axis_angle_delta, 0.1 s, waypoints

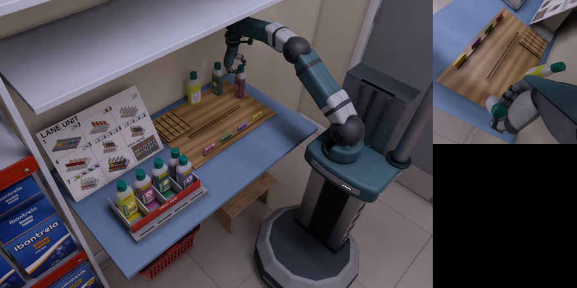R -27 -620 1037, -59 11 -80, 79 -15 -60, 32, tips 17 16 124, 21 63 125, 4 64 125. Base. Camera 1033 350 2022, -47 -50 -72, -73 68 1

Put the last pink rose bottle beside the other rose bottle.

position: 0.0 -0.1 -0.1; rotation: 0.18 -0.04 -0.98 1.2; gripper: 1.7; thumb: -0.1 1.1 -0.1; index: 0.0 -0.5 -0.2; middle: 0.0 -0.4 -0.1
base: 0.0 0.0 0.0
